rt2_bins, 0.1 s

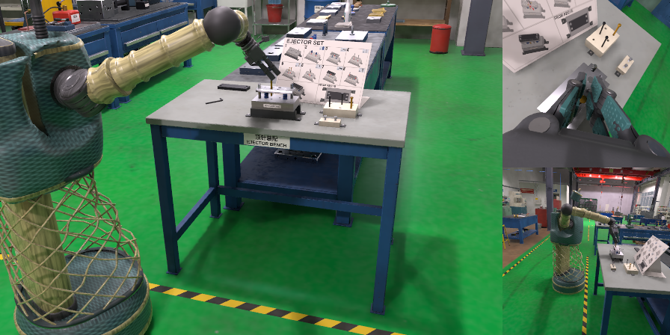R 841 -352 187, 52 -37 -77, -58 -81 1, 12. Base. Camera -621 -1765 706, 62 66 -42, 72 -69 -3

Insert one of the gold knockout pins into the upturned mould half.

0 128 128 126 128 128 128 255 128 128 128
